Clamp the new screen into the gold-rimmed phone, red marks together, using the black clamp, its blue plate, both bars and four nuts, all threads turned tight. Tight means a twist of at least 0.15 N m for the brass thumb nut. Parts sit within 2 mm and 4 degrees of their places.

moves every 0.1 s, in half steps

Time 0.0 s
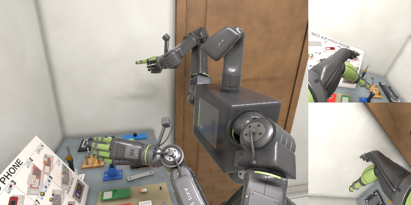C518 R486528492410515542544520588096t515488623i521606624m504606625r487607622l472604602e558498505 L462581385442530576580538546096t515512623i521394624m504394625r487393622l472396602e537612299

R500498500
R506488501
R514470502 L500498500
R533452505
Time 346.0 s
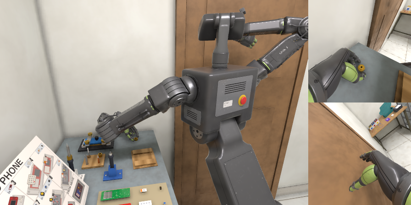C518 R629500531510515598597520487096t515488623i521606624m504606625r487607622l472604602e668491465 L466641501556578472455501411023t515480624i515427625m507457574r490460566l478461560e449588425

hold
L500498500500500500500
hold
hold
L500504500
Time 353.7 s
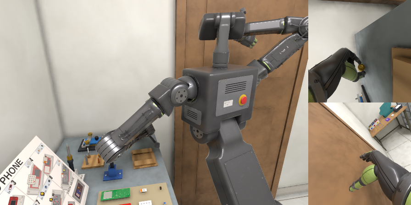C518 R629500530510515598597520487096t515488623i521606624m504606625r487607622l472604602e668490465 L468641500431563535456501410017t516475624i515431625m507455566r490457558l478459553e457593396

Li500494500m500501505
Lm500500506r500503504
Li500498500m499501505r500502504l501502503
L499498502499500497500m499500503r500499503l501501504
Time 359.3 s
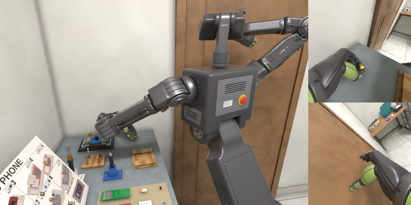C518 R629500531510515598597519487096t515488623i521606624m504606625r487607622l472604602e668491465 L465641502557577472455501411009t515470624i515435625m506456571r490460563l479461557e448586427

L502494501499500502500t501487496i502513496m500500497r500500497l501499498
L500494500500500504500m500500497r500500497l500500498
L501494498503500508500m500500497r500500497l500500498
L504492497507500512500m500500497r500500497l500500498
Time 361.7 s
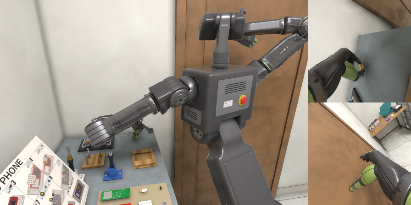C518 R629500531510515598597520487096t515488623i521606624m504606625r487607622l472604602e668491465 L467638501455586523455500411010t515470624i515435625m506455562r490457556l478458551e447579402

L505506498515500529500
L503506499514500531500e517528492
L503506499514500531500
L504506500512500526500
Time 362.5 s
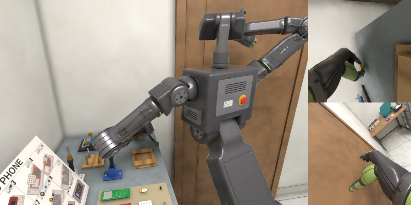C518 R629500530510515598597520487096t515488623i521606624m504606625r487607622l472604602e668491465 L468640501431563535456501410010t515470624i515435625m506455562r490457556l478458551e454590398

hold
hold
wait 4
L497498501
hold
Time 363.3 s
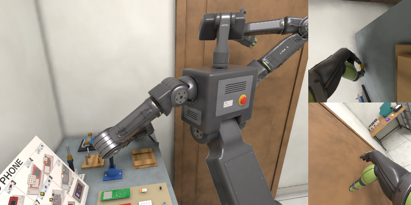C518 R629500531510515598597520487096t515488623i521606624m504606625r487607622l472604602e668491465 L467640501431563535456500410010t515470624i515435625m506455562r490457556l478458551e454590399

L499500502
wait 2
L499500502
L499504502
L502506501t500487497
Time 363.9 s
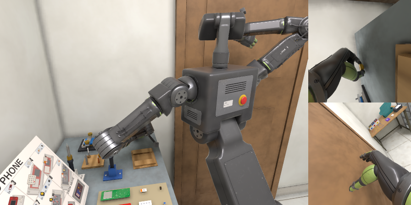C518 R629500531510515598597520487096t515488623i521606624m504606625r487607622l472604602e668491465 L467641501431563535456500410010t515470624i515435625m506455562r490457556l478458551e454591399

L502506501
hold
hold
hold
Lt500493498i501507498
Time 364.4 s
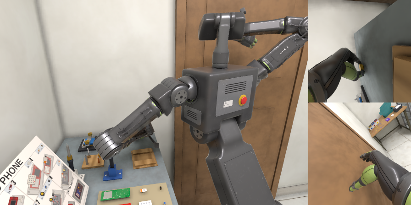C518 R629500531510515598597520487096t515488623i521606624m504606625r487607622l472604602e668491465 L467642501431563535456500410010t514470624i515435625m506455562r490457556l478458551e454591399

Lt501500500i500501500
Lt500502500i500498500
Lt500503500i500497500
hold
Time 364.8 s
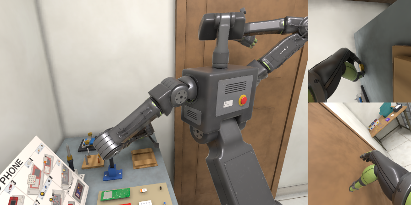C518 R629500531510515598597520487096t515488623i521606624m504606625r487607622l472604602e668491465 L467642501431563535456500410014t514473624i515433625m506455562r490457556l478458551e454591399

hold
Lt500502500m500501505r500502504l501502502
Lt501502500i500499500m500501506r500501504l500502505
L500488500t501505500i500495500m500500507r500502507l501502505
L500468500l500501502
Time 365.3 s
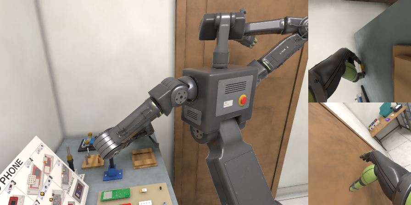C518 R629500531510515598597520487096t515488623i521606624m504606625r487607622l472604602e668491465 L467641501431563535456500410018t515476624i515430625m506456568r490459561l478461555e454591399

L499456502502492486500m500499503r500500503l500500502
L496462503505478460500m500500502r500500502l500500502
L494470504506468445500m500501504r500500502
L494476504503462442500r500500502l501500502
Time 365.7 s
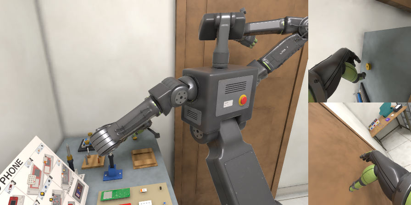C518 R629500530510515598597520487096t515488623i521606624m504606625r487607622l472604602e668491465 L467633501444578528470512405023t515479624i515427625m506456573r490460565l478461558e451587398

L494480504499460442500
L493482506495458445500r500500501e489490515
L491482505491458447500l500500501
L493482506490458451500
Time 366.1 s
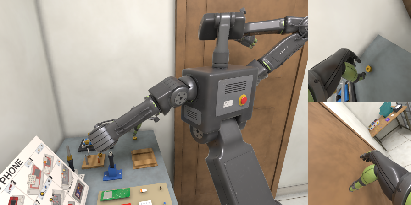C518 R629500530510515598597520487096t515488623i521606624m504606625r487607622l472604602e668490465 L467630501475596512506514401022t515479624i515427625m506457574r490459566l479461559e449585401

L495482506488462459500
L496486505488470470500
L496496503491482481500
L499508502495492491500
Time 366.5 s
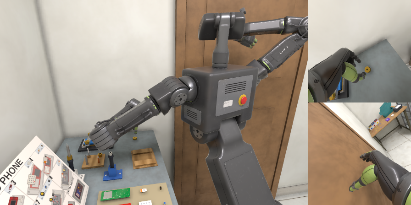C518 R629500531510515598597520487096t515488623i521606624m504606625r487607622l472604602e668490465 L467628501498600501530502405022t515479624i515427625m506457574r490460566l479461560e449586406

L499512502
hold
hold
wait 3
Lt500501501i500498501
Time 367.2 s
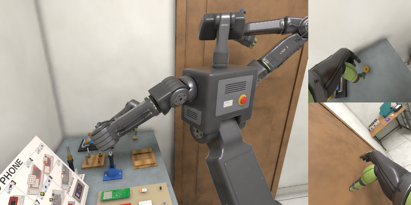C518 R629500531510515598597520487096t515488623i521606624m504606625r487607622l472604602e668490465 L467630501498600500531501405022t515479624i515427625m506457574r490460566l479461560e449587406

Lt500508502i501491502m499499511
Lt500519501i503480501m498488532
Lt500527499i506474499m497459546
Lt500524497i506482498m499446536
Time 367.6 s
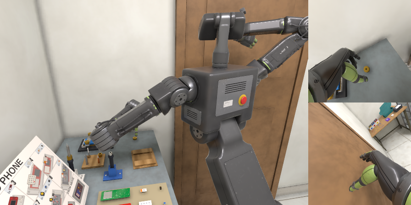C518 R629500531510515598597520487096t515488623i521606624m504606625r487607622l472604602e668490465 L467630501498600500531501405047t515493626i517411627m505451600r490460566l479461560e449587406

Li506489497m502453515
Li503495499m503474502
hold
hold
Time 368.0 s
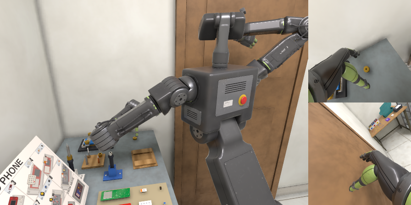C518 R629500531510515598597520487096t515488623i521606624m504606625r487607622l472604602e668490465 L467630501498600500531501405096t515512623i524394624m506395626r490460566l479461560e449587406

L500514500t500489501i500516501m500511500
L497530501501498498500i500515501
L497542501t500486501i500512500m500511500
L497544501t500488500i500511500m500512500
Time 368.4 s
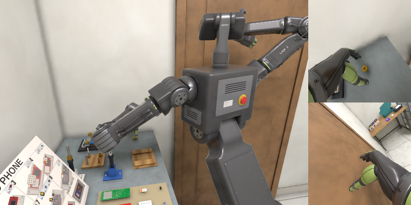C518 R629500531510515598597520487096t515488623i521606624m504606625r487607622l472604602e668490465 L466635502499600501532501405077t515500624i524410625m506406626r490460566l479461560e451589405

L500536500t500488500i500512500m500512500
L500522500502500501500t500488500i500512500m500512500
L500510500t500489500i500510500m500512500
Lt500490500i500505500m500505500
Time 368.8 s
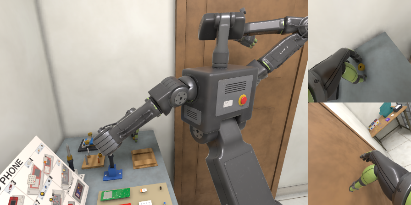C518 R629500531510515598597520487096t515488623i521606624m504606625r487607622l472604602e668490465 L466641501499600501532501405050t515487625i524423626m506419626r490460566l479461560e452590404

Lt500498500i500503500m500506500
Lt500497500
Li500502500m500502500
Lt501493499i500504499m500503499r500500498l500500498
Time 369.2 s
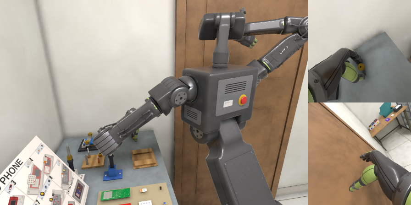C518 R629500531510515598597520487096t515488623i521606624m504606625r487607622l472604602e668490465 L466641501499600501532502405038t515480625i524428626m506427626r490460566l479461560e452590404

Lt500499500i501500500m500501500r500501500l501500500
Li500499500
Lr500500501l500500501
Li500499500
L502496501498502499500t500494500i500506500m500507500
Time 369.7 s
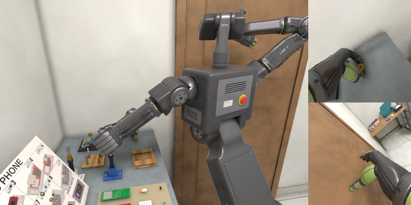C518 R629500531510515598597520487096t515488623i521606624m504606625r487607622l472604602e668490465 L466641501499600501532501405035t515479625i524428625m506428626r490460566l479461560e452590404

Lt500497499i500502500m500501499
L499498502t500493499i500503500m500503499r500500499l500500499
Lt500496500i500505500m500505500r499500500l501500500
Lt500492500i500505500m500504500
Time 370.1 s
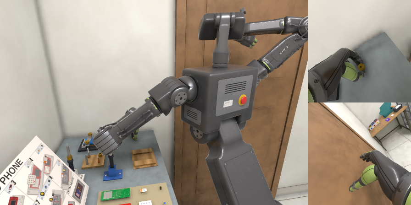C518 R629500531510515598597520487096t515488623i521606624m504606625r487607622l472604602e668490465 L466641502499600501531501405024t515472624i524433625m506433625r490460566l479461559e452590405

Lt500497500i500505500m500504500
Lt500500499i500501500m500501500
Lt501495499i499504499m500504499r500500499l500500499
Lt501488497i499506498m500505498r501500497l500500497
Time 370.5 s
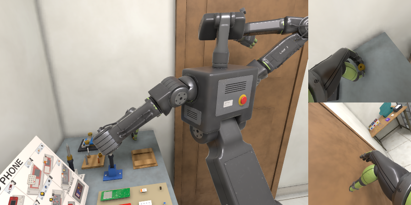C518 R629500531510515598597520487096t515488623i521606624m504606625r487607622l472604602e668490465 L466641502499600501531501405020t515471624i524436626m506436625r490460566l479461559e452590405

Lt502486497i499507498m500506498
L500496500r500500497l501500497
L500480500t501488497r500500497
L493458501t501491498i499506499m500504499r500500497l501499498
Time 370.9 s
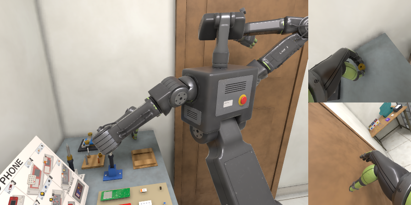C518 R629500531510515598597520487096t515488623i521606624m504606625r487607622l472604602e668490465 L466638501499600501531501405019t515470624i524436626m506437625r490460562l479461555e452590405

L471442502500504500500r500500497l500499498
L444438502500506500500i499506498r500500497l500500498
L420446500500510500500l500500498
L407458501500512500500r500499498l500499498
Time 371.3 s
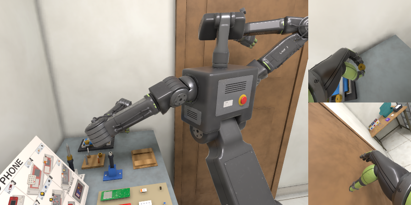C518 R629500531510515598597520487096t515488623i521606624m504606625r487607622l472604602e668490465 L455628502499600500527501404019t515471624i524436625m507437625r491460559l479460553e447580403

L400468502500512500500t502489497
L400476502500512500500t502488497m499505498l500499499
L402484503500512500500t502486496i499507498m499506497r499499499l500499499
L406492502500512500500i499508498
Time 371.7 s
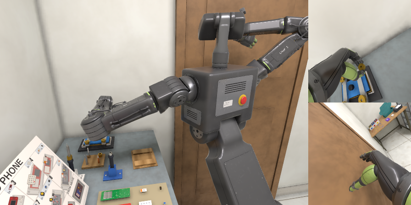C518 R629500531510515598597519487096t515488623i521606624m504606625r487607622l472604602e668490465 L430622502499600500517500401018t515470624i524436625m506437625r490459557l478459551e444574403

L424504502m500505498r500499499
L445512501501504503500r500498499
L471516500
L491514500t501489497i498507498m500504499
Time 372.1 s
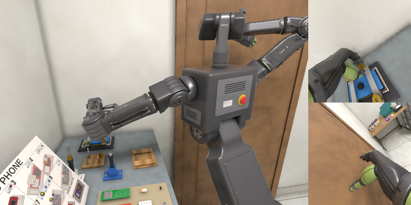C518 R628500531510515598597519487096t515488623i521606624m504606625r487607622l472604602e668490465 L420625502499600501514501401018t515470624i524436626m506437625r490457556l478458551e444575406

L502510501500500500500t501490497m500503499
Lt501491497
Lt501491498
hold
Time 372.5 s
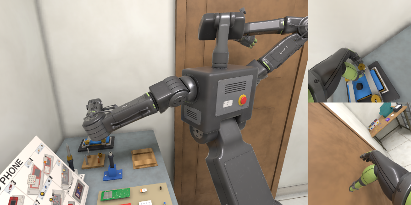C518 R628500531510515598597519487096t515488623i521606624m504606625r487607622l472604602e668490465 L420626502499600501514501401019t515470624i524436626m506437625r490457556l478458551e444576406

hold
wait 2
L503496499
hold
hold
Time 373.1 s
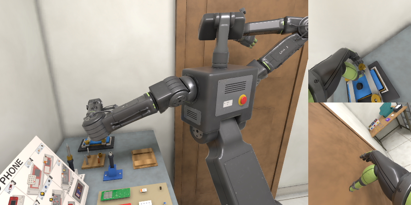C518 R628500531510515598597519487096t515488623i521606624m504606625r487607622l472604602e668490465 L420626502499600501514501401019t515470624i524436626m506437625r490457556l478458551e444576406

hold
L502504501
L502512501
L502516501
L502512501
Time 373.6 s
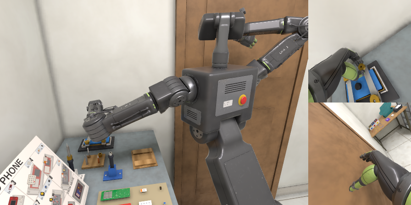C518 R628500531510515598597519487096t515488623i521606624m504606625r487607622l472604602e668490465 L420628502499600501514501401019t515470624i524436626m506437625r490457556l478458551e444576406

L502506501
hold
hold
L502500501500518500500t501488496
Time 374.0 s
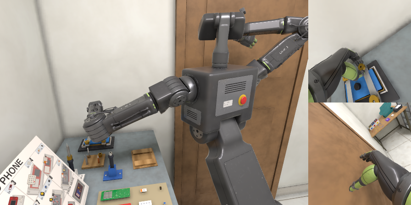C518 R628500531510515598597519487096t515488623i521606624m504606625r487607622l472604602e668490465 L420629502499600501512501401019t515470624i524436625m506437625r490457556l478458551e445577406

L502500501498540499500t501487496
L502500501497562501500t501487496i499508498m500504499
L502500501499578502500t501488497
L502498501500588500500t501487496
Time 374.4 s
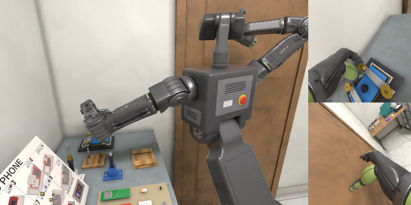C518 R628500531510515598597519487096t515488623i521606624m504606625r487607622l472604602e668490465 L420629502499600500464500407018t514470624i524436626m506437625r490457556l478458551e444579413

L502498501500590500500t502485496i499510497m500506498
L502500501500592500500t502488497i499508498m500504499
L504500502500588500500t502486496i498509497m500505498
L504498500500574500500t502484495i498510497
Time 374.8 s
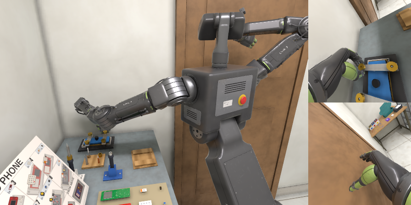C518 R628500531510515598597519487096t515488623i521606624m504606625r487607622l472604602e668490465 L420630503500600501419501442018t515470624i524436625m506438625r490457556l478458551e445578434

L504498500499554502500t501486496i499508498
L503498499499512502500t501494499i500503500m500501500
L503498499499470502500t500501500i500498500m500498500
L502500496499436502500t500502500i500496500m500496500e490520413
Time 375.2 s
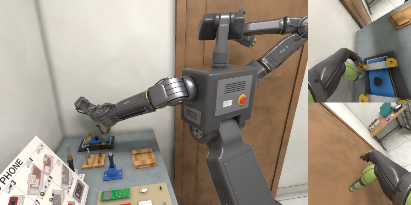C518 R628500531510515598597519487096t515488623i521606624m504606625r487607622l472604602e668490465 L420630503500600501412500452020t514472625i524436626m506438625r490457556l478458551e445577439

L502500496499414502500t500504500i500494500m500494500
L502498496500402500500t501504500i500495500m500494501r500500503l500501501
L502496496500400500500r500501504l500502505
L501496498502406501500r500502507l500501504
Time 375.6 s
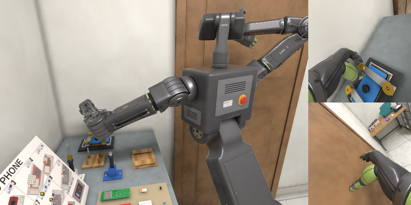C518 R628500531510515598597519487096t515488623i521606624m504606625r487607622l472604602e668490465 L420630502499600499462499407031t515476624i524430625m506431625r490458559l478460553e444579416

L502496501502414501500m501499500l500501502
L504498502502416501500r500500503l501502503e507500457
L504498502500416500500r500500502e520536476
L504498502500414500500r500500502e534570498
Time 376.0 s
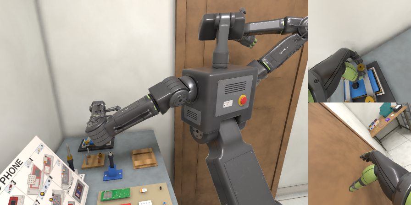C518 R629500531510515598597520487096t515488623i521606624m504606625r487607622l472604602e668491465 L421629502499600500532500405032t515477624i524430625m507430626r490459564l479462557e446581406

L502498501500406500500l500500501e537574520
L500498500500400500500t500498500i500501500m500501500r500501501l500499502
L499498502499400502500t501493499i499504499m500504499r500501500l500499501
L501498503499406502500t500495500i500505500m500506500r500500501l500499501
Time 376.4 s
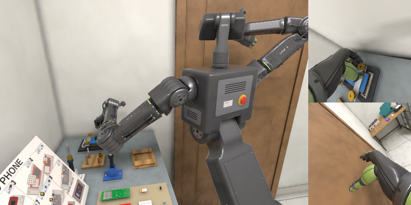C518 R629500530510515598597519487096t515488623i521606624m504606625r487607622l472604602e668490465 L421629502499600500582501442028t515475624i524431625m507431625r490460566l479461559e453594413

L502498501500424500500t500496500i500504500
L503500499498454499500t500497500i500504500m500505500
L503500499496498498500t500496500i500505500m500500499
L501500498498540499500t499500500i500501500m500502499
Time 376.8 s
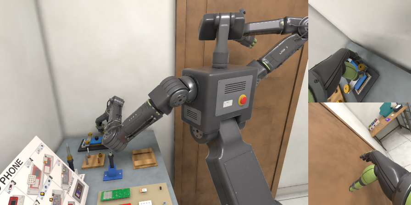C518 R629500531510515598597519487096t515488623i521606624m504606625r487607622l472604602e668491465 L421629502499600500595501468020t515471625i524436626m507434626r490459566l478461559e456598421

L501500498498572499500t500493498i499503499m499506498r500500499l501500499
L501500498500590500500t501486495i499506497m499509497r500500497l501500497
L503500499500598500500t502482494i499509497m499509497
L503498499500598500500t501484495m500509497r500500497l501500497
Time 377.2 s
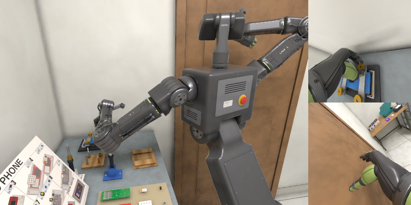C518 R628500530510515598597519487096t515488623i521606624m504606625r487607622l472604602e668491465 L421629502499600499562500422018t516469624i524436625m506436625r490459564l479461557e451591409

L502498501501594498500i498509498r500500497e468436478
L502498501501590498500r500500497l500500498e464430496
L500498500501584498500r500500497l500500498e474454517
L500498500501582498500
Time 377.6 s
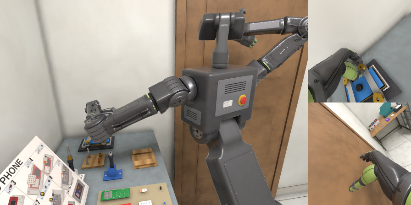C518 R628500531510515598597519487096t515488623i521606624m504606625r487607622l472604602e668491465 L420629502499600500493500400018t516469624i523436625m506436625r490460560l479461554e445579408

L502498501501586498500t501484495i499509497r500499497l500499498
L501498503500594500500
L501498503502598501500
L501498503502598501500r499499498l500499499
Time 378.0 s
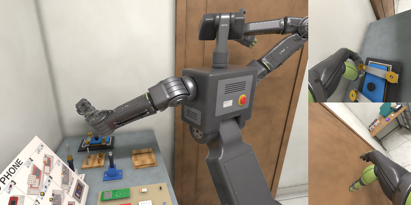C518 R628500531510515598597519487096t515488623i521606624m504606625r487607622l472604602e668491465 L420630502499600501431500428017t516469624i524437625m506437625r490459558l479460552e445580425

L504496502500588500500
L504496502500570500500
L502496501499532502500t500491498i499504499m500504499
L502496501499488502500t500499500i500499500m500499500r500500501
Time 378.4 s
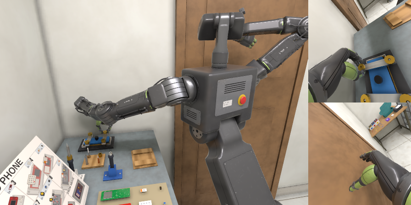C518 R628500531510515598597519487096t515488623i521606624m504606625r487607622l472604602e668490465 L420630502500600501409501459019t516471624i524437625m506437625r490458556l478459551e446576442

L503498499499450502500t500501500i500497500m500497500
L501498498499422502500t500503500i500496500m500495500e492522399
L501498498499406502500t500504499i500494500m500494500r500500502l500501502
L504498497500400500500t500505499i500496500r500501504l500501504
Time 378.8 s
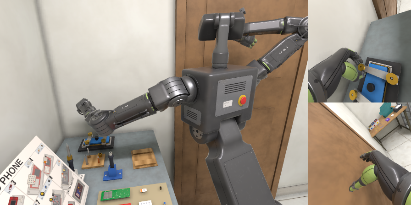C518 R628500531510515598597519487096t515488623i521606624m504606625r487607622l472604602e668491465 L420630502499600500440499420027t516474624i524432625m506432625r490458558l478459552e444580424

L503498499502404501500t500503500l500501502
L502498501502410501500m500499500r500500504l501502503
L504498502500416500500r500499503l501502503e504490449
L504498502500418500500r500500502e516522470
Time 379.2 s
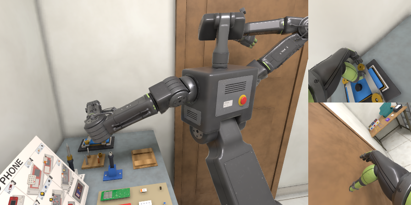C518 R629499530510515598597519487096t515488623i521606624m504606625r487607622l472604602e668491465 L421629502499600499510500401032t515477624i524430625m506430625r490459563l479462557e445578408

L504498502502414501500r500500502l501500502e527552489
L502500501500408500500
L500498500500404500500t500498500i500502500m500502500r500501502l500499502e525552527
L500498500500400500500t500496499i500501500l500499501
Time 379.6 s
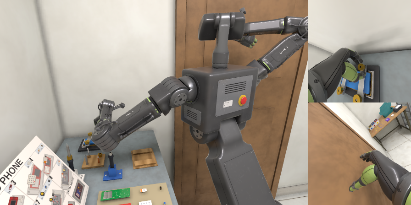C518 R629500530510515598597520487096t515488623i521606624m504606625r487607622l472604602e668491465 L421629502499600500571501430030t515476624i524431625m506431625r490459565l479461559e450589409

L502500501500402500500t500498500
L501498503497416501500t500494500i500504500m500505500
L501498503497438501500t500492500
L502500501497480501500t499497500i500504500m500505500
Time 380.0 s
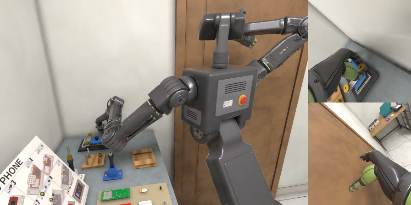C518 R629500531510515598597519487096t515488623i521606624m504606625r487607622l472604602e668491465 L421629503499600501597501476021t515470624i524434625m506434626r490460566l479461559e455598421

L503500499498524499500t500502500i500504500m500499500
L502500496498562499500t500496499i500501500m500503499
L502502496498586499500t501488497i499504498m500506497r500500498l500500498
L501500498499596497500t501482494i499507497m500510496r500500497
